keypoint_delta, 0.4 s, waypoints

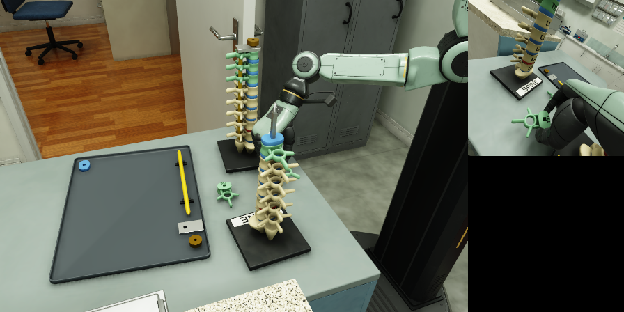R 112 617 779, 8 99 -11, -83 0 -56, 20, tips 19 29 148, 20 82 150, 8 53 80, -13 49 71. Base. Camera 686, 0 60 80, 100 0 0

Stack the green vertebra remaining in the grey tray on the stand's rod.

R484407483486500487508500508t502515497i502485497m500501496r500501496 B500500500
